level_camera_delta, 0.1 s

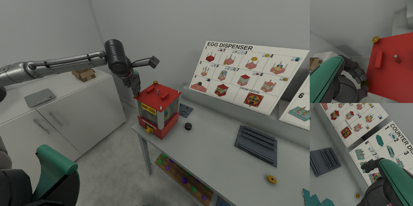R 570 228 99, -1 100 0, 16 1 99, 96, tips 15 -12 123, 24 106 124, 6 106 126, -10 41 66, -22 39 60. L -98 285 415, -2 100 1, 0 1 -100, 10, tips 15 -37 123, 23 -61 124, 6 -63 125, -10 -40 63, -21 -39 56. Base. Head 25 34. Camera 1315, -3 65 76, 100 5 0

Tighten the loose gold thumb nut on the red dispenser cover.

R500500500500500500499t500500500i500500500m500500500r500500499l500500500 L500502499499513500490t500497499i500499500m500504498r500499498l500499498 B500500500 E499500
